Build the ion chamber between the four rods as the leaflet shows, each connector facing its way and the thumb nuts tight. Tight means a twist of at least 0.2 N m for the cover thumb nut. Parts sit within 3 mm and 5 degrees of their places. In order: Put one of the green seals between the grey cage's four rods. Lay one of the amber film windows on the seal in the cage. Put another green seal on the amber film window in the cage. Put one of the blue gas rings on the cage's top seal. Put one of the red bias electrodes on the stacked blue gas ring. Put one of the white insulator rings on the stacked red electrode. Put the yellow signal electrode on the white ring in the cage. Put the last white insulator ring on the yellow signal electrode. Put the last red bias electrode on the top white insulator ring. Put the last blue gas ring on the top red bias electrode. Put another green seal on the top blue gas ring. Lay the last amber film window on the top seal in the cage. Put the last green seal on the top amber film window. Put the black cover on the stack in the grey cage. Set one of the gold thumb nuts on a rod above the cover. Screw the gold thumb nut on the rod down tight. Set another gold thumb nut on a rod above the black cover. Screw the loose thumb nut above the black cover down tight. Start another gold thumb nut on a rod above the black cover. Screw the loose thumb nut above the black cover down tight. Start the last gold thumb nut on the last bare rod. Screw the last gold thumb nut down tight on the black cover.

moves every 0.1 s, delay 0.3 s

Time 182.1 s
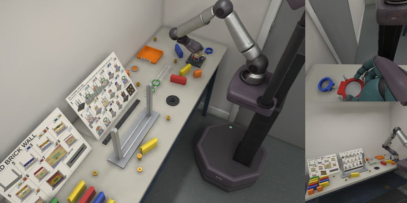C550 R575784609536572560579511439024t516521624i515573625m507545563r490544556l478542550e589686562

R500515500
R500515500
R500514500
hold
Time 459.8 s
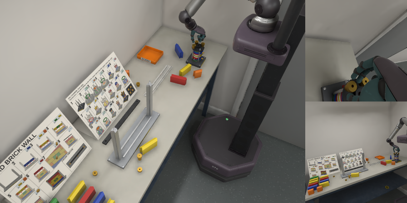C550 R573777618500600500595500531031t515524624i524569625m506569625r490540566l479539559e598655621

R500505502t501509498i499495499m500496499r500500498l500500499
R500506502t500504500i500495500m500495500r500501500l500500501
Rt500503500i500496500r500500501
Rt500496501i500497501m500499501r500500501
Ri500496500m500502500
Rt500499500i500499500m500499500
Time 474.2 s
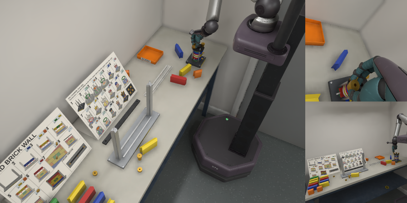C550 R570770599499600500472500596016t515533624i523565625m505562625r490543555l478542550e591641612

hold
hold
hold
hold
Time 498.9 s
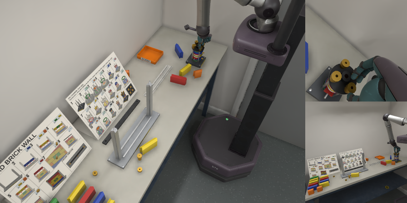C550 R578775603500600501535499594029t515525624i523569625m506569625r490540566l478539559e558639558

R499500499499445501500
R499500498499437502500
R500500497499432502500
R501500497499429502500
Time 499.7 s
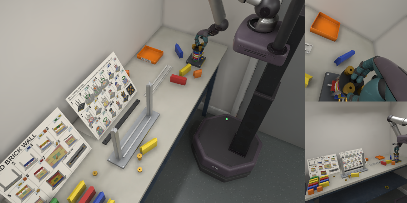C550 R578775603501600501429500570029t515525624i523569625m506569625r490540566l478539559e564643582

R505499501500418500500e495515501
R505500502500418500500e488518491
R504500502500418500500e484520484
R502499502500417500500
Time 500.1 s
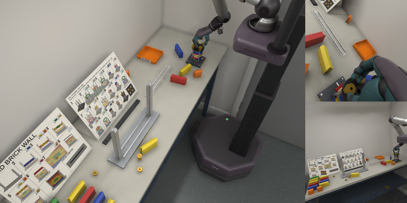C550 R577775603500600500400500495029t515525624i523569625m506569625r490540566l478539559e567646590

R502499502500417499500
R501499502501417499500
R500500502501417500500
R499499502500418500500
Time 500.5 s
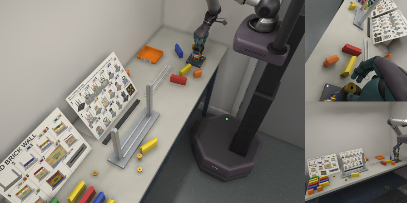C550 R578775602499600500440500420029t515525624i523569625m506569625r490540566l478539559e563652587

R498501501500425500500
R498504501500439500500
R498506501500457500500
R499505501
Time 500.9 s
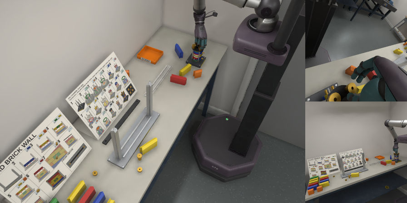C550 R578775603500600500522500402029t515525624i523569625m506569625r490540566l478539559e557657575

hold
R500501501500496500500
hold
R501500500
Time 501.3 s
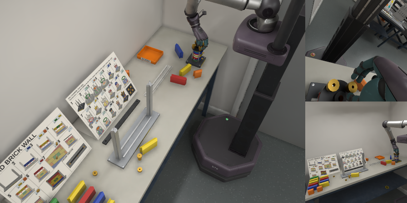C550 R578777603500600500563500422029t515525624i523569625m506569625r490540566l478539559e553660564

hold
R501501500t500501500
R501504501t501507499i500497499m500497499r500500499l501500499
R501505501t500503500i500496500m500496500r500501500l501500501
Rt500502501
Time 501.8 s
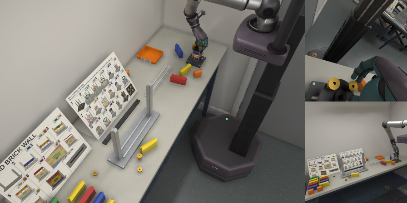C550 R577777603500600500564500423029t515525624i523569625m506569625r490540566l478539559e552661563

Rt500501501i500497501m500497501r500500501l500500501
Rt500503500i500496500m500496500
Rt500504500i500495500m500501500
R501500501t500502500i500499500
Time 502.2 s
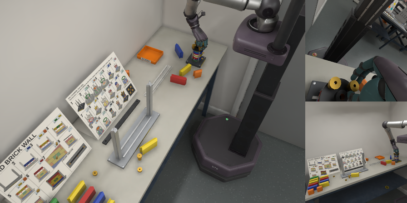C550 R577778603500600500564500423022t515529624i523565625m506566625r490541566l479539560e552662563

Rt500507498i500497499m500496499r500500499l500500499
Rt501513496i499493498m500492498r500500497l500500497
R502500500500504500500m500493498l501500497
R502500500500513500500t501513496i499492497m500493497r500500497
R502500500500525500500r500500497l501501498
R502500500500540500500r500500497l501500498
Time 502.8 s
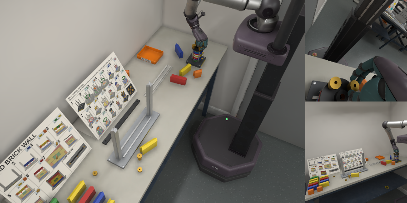C550 R577779603500600500564500423018t515532624i524563626m506565625r490540565l478539559e552662564

R502499500500551500500r500500497l500500498
R502499500500558501500t502513496r500500497l500500498
R502499500499560501500t503514495m499492497l500500498
R502499500499561501500t503515495i498493498r500501497l500501498
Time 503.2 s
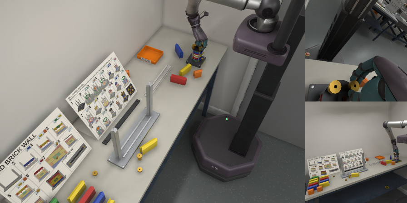C550 R578779603500600500547500412017t515532624i524562625m507564625r490540562l479540555e554661568

R502499500499562501500t503516495l500501498e517488532
R501499500500562500500t503518494i498491498m500491497
R501499499500562500500t502518494r500501499l500501499
R501499499500561500500t502519494i499490497m500490497
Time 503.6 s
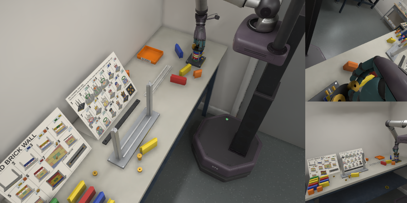C550 R578779603500600500486500401017t515532624i524562625m506564625r490540558l479540553e559658581

R501500499500561501500t501513496i499493498m499494498r500501499l500501499
R501499500500562501500i499494498r499501499
R501499499500562500500e512487512
R501499500500562500500t502516495i498493498m500493497r500501500
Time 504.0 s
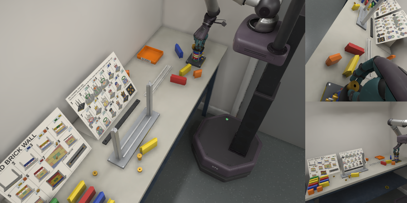C550 R578779603500600500428500431016t516532624i524562625m507564625r490541557l478541551e564654589

R501499500500561500500t502518494i498492497m500492497r500501500
R501499500501562500500t502520493e499493494
R501499500501562500500m500492497
R501500500501562500500
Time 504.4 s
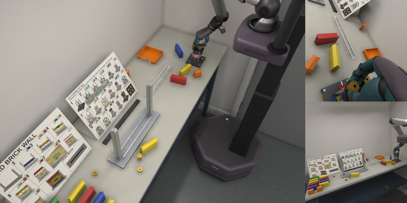C550 R578779602500600500401500490017t516531624i524561625m506563625r490542556l478542551e568650593

R501499500500562500500i499492497
R501499500500562500500
R501499501500562500500
R501499501501561500500
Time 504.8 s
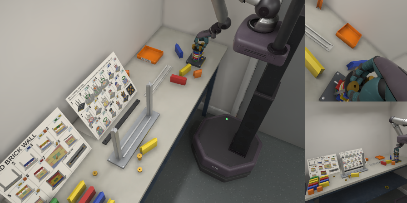C550 R578779602500600500415500553016t515531624i523561625m506563625r490543556l478542551e568648591

R500499500501560500500
R500499500500558500500
R500499500500554500500
R500499500500550501500
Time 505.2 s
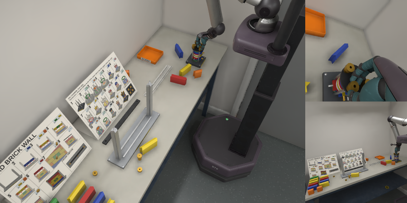C550 R578779603500600500466500594016t516531624i524561625m506563625r490543556l478542551e564644583

R500499501500550501500
R500500501500553501500
R500500501499556500500
R500499501499559500500
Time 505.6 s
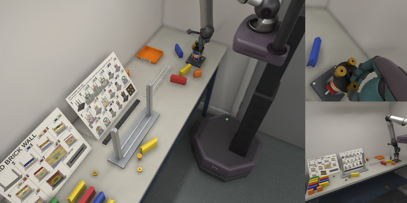C550 R577779603500600501524499597016t516531624i524561625m507563625r490543556l478542551e561641573

R500499501498561500500
R501499501498562500500
R501499501498558500500
R501499501499549500500
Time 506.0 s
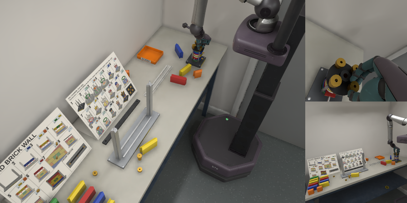C550 R577779603499600501573500568016t515531624i524561625m506563625r490543556l478542551e565640581

R501499501499536500500t501511497i499496499m500495498
R501499501499522500500t500501500i500499500m500499500
Rt500498500i500502500m500502500
Rt500496500i500504500m500504500
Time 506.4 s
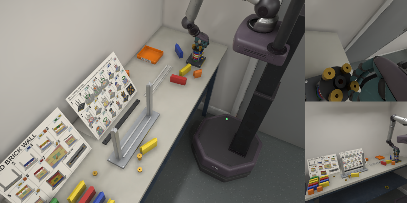C550 R577779603500600501599500512016t515532624i524561625m506563625r490543556l478542551e573642596

Rt501495500i500506500m500505500r500499502l500499501
Ri500505500m500504500r500498504l500498504
Rt500497500m500502500r500499503l501497504
Rr500499506l501499505
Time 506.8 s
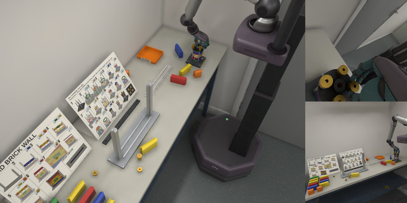C550 R577779603500600500600500493021t515529624i524564625m507566625r490543556l478542551e576643600

hold
Rr500499505l500500503
Rr500500502
Rr500500502l500500502
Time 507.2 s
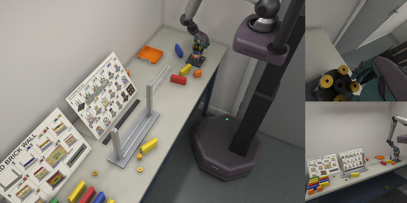C550 R577779603500600500600500493030t515525624i524569625m507570625r490541561l478539555e576643600

hold
Rl501500501
hold
R501497499500496500500
R501493498500488500500
R501490498500473500500
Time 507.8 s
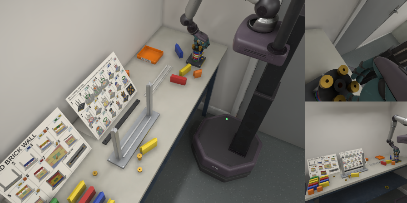C550 R577779603500600500600500493030t515524624i524569625m507570625r490540566l479539559e576643600

R501490498501453500500e480483463
R501492498501437500500e473481449
R501494499501426500500
R501496498500426500500
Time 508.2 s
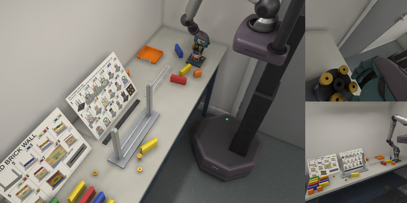C550 R577777603500600500600500509030t515524624i524569625m507570625r490540566l479539559e576642598

R501498498500434499500
R502499497500443499500e475503440
R503499498500449499500
R503499498500451499500e492508486
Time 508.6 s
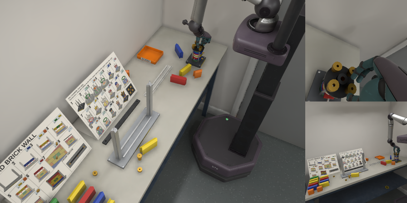C550 R577775603499600501567500574030t515524624i524569625m507570625r490540566l479539559e567636582

R504500498499449499500e503508519
R502500499499444500500e510510539
R501501499499439501500
R500500498499434502500
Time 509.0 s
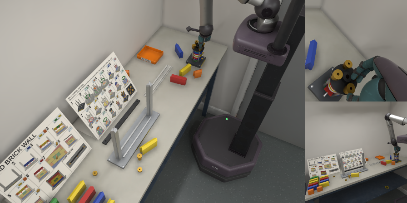C550 R578775603501600501517499599030t515524624i524569625m507570625r490540566l479539559e561637568

R500500497499431502500
R501500496498428501500
R502500497498426501500
R503500498499425501500e514509529
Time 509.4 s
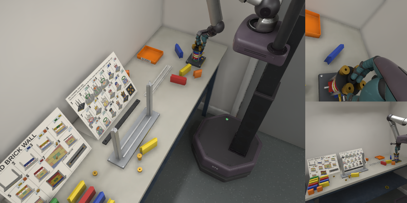C550 R578775604501600501454500589030t515524624i524569625m507570625r490540566l479539559e564641580

R503499500499423501500
R504499501500421501500e501511508
R504500501500420500500e494513498
R504500502500419500500e487517490
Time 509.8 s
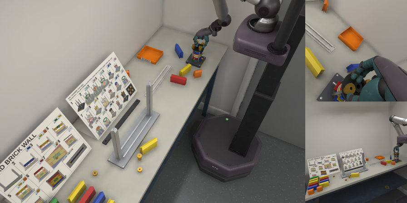C550 R577775603500600501405500530030t515524624i524569625m507570625r490540566l479539559e569644591

R503499502500419499500
R502499502500418499500
R502499502500418499500
R501500502500418499500
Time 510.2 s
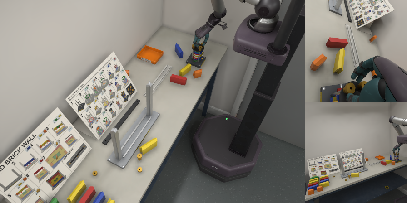C550 R577775603499600501414500448030t515524624i524569625m507570625r490540566l479539559e568647592

R500500502500418499500
R499500501500419499500
R498501501499428500500
R498505501499443500500
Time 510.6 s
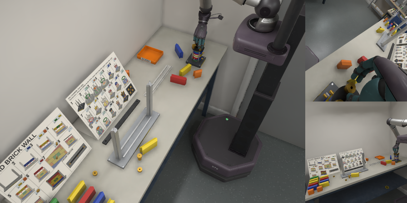C550 R578775603500600501484501401030t515524624i524569625m507570625r490540566l479539559e561652583

R498506501499462500500
hold
hold
R501501500
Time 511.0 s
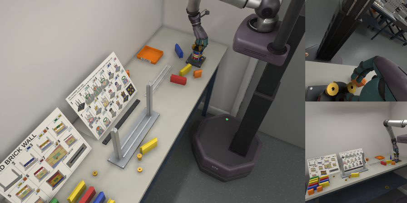C550 R578776603500600500555500416030t515524624i524569625m507570625r490540566l479539559e555657570

hold
hold
Rt500501500m500499500
R502502501t500503500
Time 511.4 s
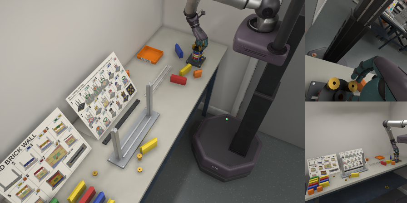C550 R577777603500600500564500423030t515524624i524569625m507570625r490540566l479539559e553658566

R502505501t501510498i499496499m500495498r500500498l500500499
R502505501t500504500i500496500m500495500r500499500l500500501
Rt500503501r500500501l500500501
Rt499496501i500498501m500502501r500500501
Ri500497500
Ri500496500
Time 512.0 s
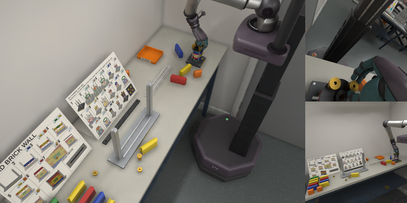C550 R578778603500600500564500423021t516530623i523566625m507566624r490540565l479539559e553659566

Rt500502500i500499500m500499500
Rt501515496i499494498m499493498r500500498l500500498
Rt503526491i498489496m499488495r500500497
Rt503526490i498487495m499488495r500500497l501500497
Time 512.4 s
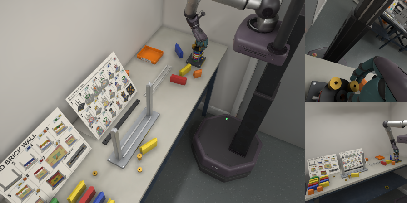C550 R578779603500600500564500423024t515527625i524563625m507568625r490540566l479539560e553659566

R501499500500501500500t502519493i499490496m500491496r500500497
R501499500500508500500m500490497r500500497l501501497
R502499500500518500500i498490497r500500497
R502499500500532500500r500500497l500500498
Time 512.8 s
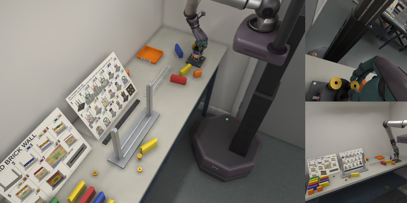C550 R578779603500600500564500423016t515533623i523562625m506565624r490540564l479539558e553660567

R502499500500544500500m500490496r500500497l500500498
R502499500500552500500
R502499500500555501500r500501498l500501498
R502499500500557501500
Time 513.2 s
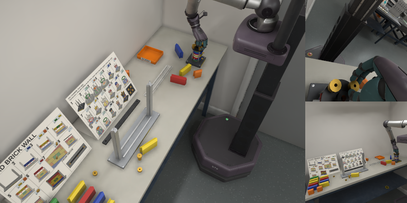C550 R578779603500600500552500415016t515533623i524562625m506564625r490540560l479540555e554659570

R502499500500557501500
R501499500500557500500t501519493r499501499l500501499
R501499500500557500500
R501499500500557500500
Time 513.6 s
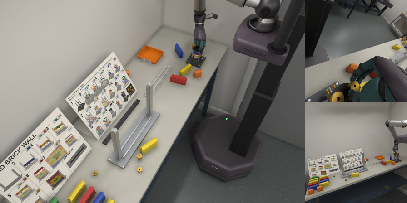C550 R578779603500600500498500400016t515532623i524562625m506564625r490541557l479541552e559657581

R501499500500557501500r500502499l500500499e517487521
R501499500500557501500
R501499499500557501500t502521492i498489496
R501499500500557500500
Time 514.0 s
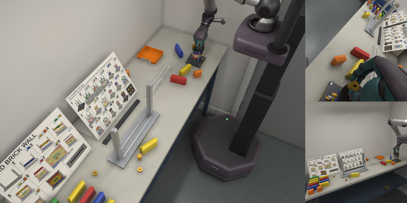C550 R578779603500600500441500419016t515532623i524562625m506564625r490541557l478542552e565653590

R501499500500557500500t502523491m499489495e508490507
R500499500500557500500t502526490i498487496m499488495
R500499500501557500500t502528488i498486495m499487494
R500499500501557500500t502529488
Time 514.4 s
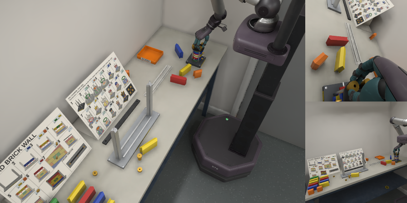C550 R578779603500600500405500468016t515532623i524562625m506564625r490543556l478542551e570649595

R501499501501557500500
R501500501500557500500t504529487e489496482
R501499501500557500500
R501499501500558500500
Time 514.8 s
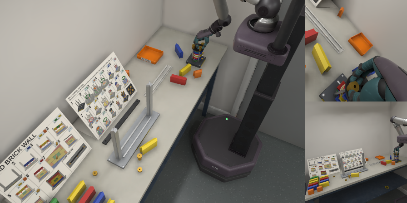C550 R578779602500600500404500528015t514532624i524560625m506563624r490543556l478542551e571647596

R500499501501558500500
R501499501501558500500
R501499501501557500500
R501499502500556500500
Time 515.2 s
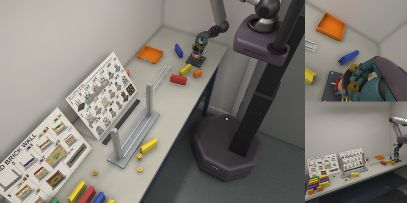C550 R578779602500600500437500578015t515532624i524560625m505563624r490543556l478542551e568646590

R501499502500556500500e492488472
R500499501500555500500
R500499501500554500500e504493502
R501499501500555501500
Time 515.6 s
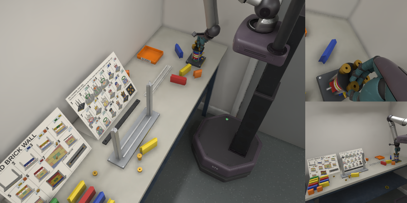C550 R577779602500600500494500600015t515532624i524560625m505563624r490543556l478542551e563642580

R501499501499556501500
R501499501499557500500
R502499501499557500500
R502499501499557499500
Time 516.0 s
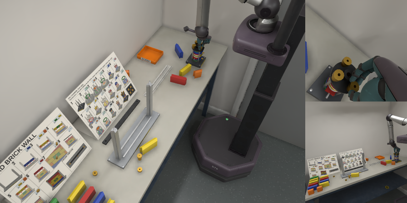C550 R577779603500600501550499587015t514532623i524560625m505563624r490543556l478542551e564640578

R502499501499556500500
R503499501498549500500t510529488
R503499500498540500500
R502499499499526500500t514528488m500486494
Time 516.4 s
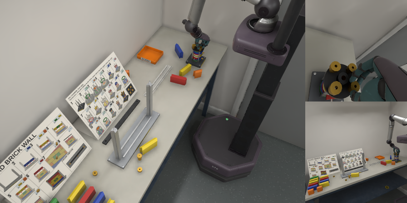C550 R577779603499600501590500543014t510533623i524559624m506564624r490543556l478542551e570641591

hold
R502498498t516529488
hold
Rt518529488m499485494
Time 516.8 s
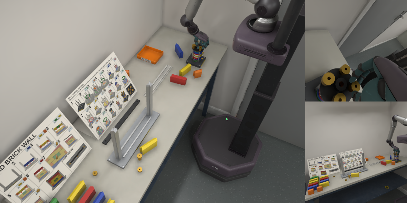C550 R577779604500600500600500498013t507533622i524558624m506565624r490543556l478542551e577644601

hold
Rt513522492i497491496m499488495
Rt505508498i499497499m499496499
Rt499499500i500501500m500501500
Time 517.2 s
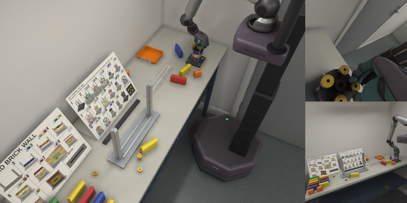C550 R577779604499600501600501494013t507534623i525558624m507565625r490543556l478542551e578644602

Rt500497500i500503500m500503500
Rt500495500i500505500m500505500
Rt505492500i499508500m500506500r500498504l501499504
Rt506494501i498508500m500501500r500499503l500499503
